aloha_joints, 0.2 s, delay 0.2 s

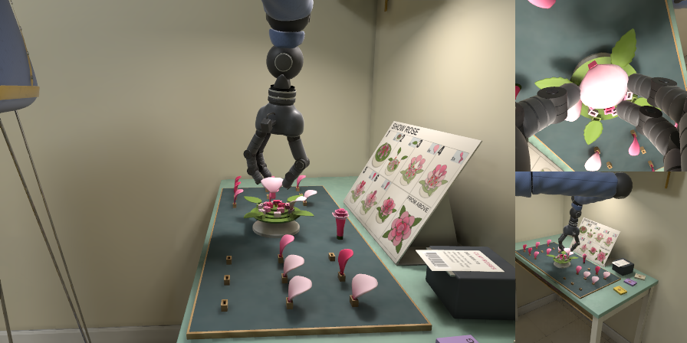R joints 91 41 -111 107 -62 1 21, 709 -168 967, -3 17 -98, -69 71 14, 41, tips 0 -32 176, 15 35 178, -15 27 176. Torso joints 868. Base. Camera 436 -926 1174, 28 93 -23, 96 -29 -2
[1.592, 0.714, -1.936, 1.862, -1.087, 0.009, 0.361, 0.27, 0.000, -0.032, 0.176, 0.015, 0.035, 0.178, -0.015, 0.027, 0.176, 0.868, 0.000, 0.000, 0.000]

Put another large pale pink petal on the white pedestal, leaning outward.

[1.675, 0.621, -2.042, 1.788, -1.113, 0.163, -0.386, 0.17, 0.000, -0.025, 0.175, 0.015, 0.026, 0.177, -0.015, 0.027, 0.177, 0.861, 0.000, 0.000, 0.001]
